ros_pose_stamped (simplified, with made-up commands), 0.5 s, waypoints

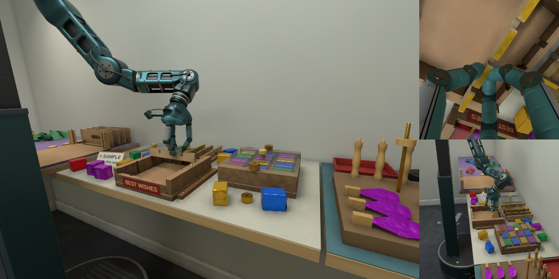R 199 -391 90, -3 6 -100, 100 -4 -4, 2, tips 0 -15 153, 6 3 150, -6 3 150. Base. Camera -318 -777 261, 87 44 -21, 44 -90 -4
pose: {position: {x: 0.1985, y: -0.3908, z: 0.0903}, orientation: {x: -0.721, y: -0.693, z: -0.009, w: 0.035}}
gripper: {position: 0.0024}
thumb: {thumb_x: 0.0000, thumb_y: -0.0154, thumb_z: 0.1528}
index: {index_x: 0.0057, index_y: 0.0033, index_z: 0.1500}
middle: {middle_x: -0.0056, middle_y: 0.0032, middle_z: 0.1497}
base: {forward: 0.0000, left: 0.0000, turn_left: 0.000}

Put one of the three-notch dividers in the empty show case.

pose: {position: {x: 0.1984, y: -0.3915, z: 0.0871}, orientation: {x: -0.721, y: -0.692, z: -0.009, w: 0.035}}
gripper: {position: 0.0139}
thumb: {thumb_x: 0.0000, thumb_y: 0.0086, thumb_z: 0.1389}
index: {index_x: -0.0156, index_y: -0.0097, index_z: 0.1326}
middle: {middle_x: 0.0168, middle_y: -0.0094, middle_z: 0.1320}
